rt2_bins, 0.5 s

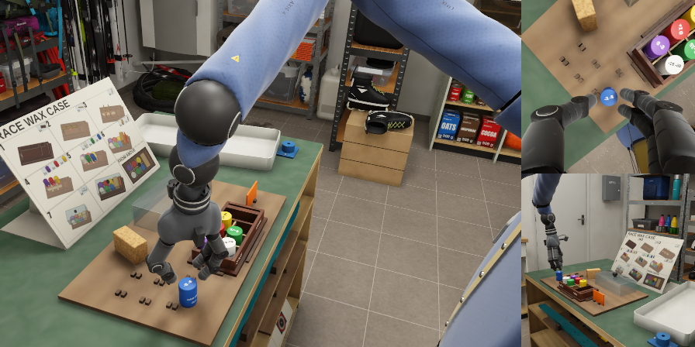R 613 162 99, 17 -6 -98, -40 -92 -1, 37, tips 0 -31 177, 15 29 178, -15 28 178. Camera 146 590 687, 51 -70 -51, -79 -61 6

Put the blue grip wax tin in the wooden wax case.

0 128 128 113 128 128 128 185 128 126 128 128 131 128 128 131 128
